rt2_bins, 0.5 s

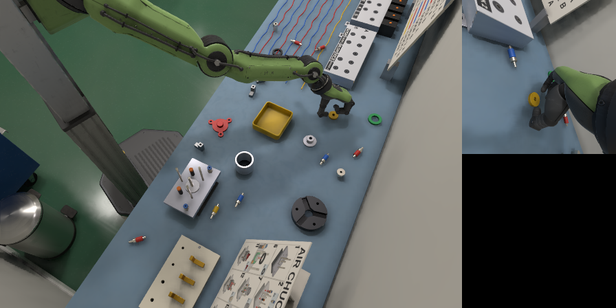R 560 -589 11, -17 -30 -94, 87 -49 0, 25, tips 16 19 107, 16 74 107, 6 44 74, -10 40 66. Base. Camera -64 -907 933, 26 41 -88, 79 -62 -5

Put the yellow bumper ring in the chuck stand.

0 128 129 118 128 128 134 188 128 128 128 128 128 128 128 128 128 128 128 128 128 128 128
